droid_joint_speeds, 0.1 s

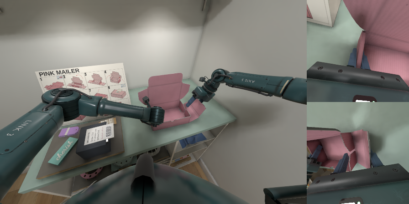R joints 92 53 -106 81 -65 63 7, 528 -264 70, 5 39 -92, 23 -90 -37, 58. L joints 80 7 -107 95 -141 84 -70, 499 -9 24, 63 12 -77, 19 -98 0, 9. Torso joints 360. Base. Camera 111 -5 494, 73 -5 -68, -7 -100 0

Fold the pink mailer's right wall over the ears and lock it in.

[0.32, 0.18, -0.29, 0.61, -0.38, -0.52, 0.42, 0.48, 0.00, 0.00, 0.00, 0.00, 0.00, 0.00, 0.00, 0.92, 0.002, 0.000, 0.000, 0.00]
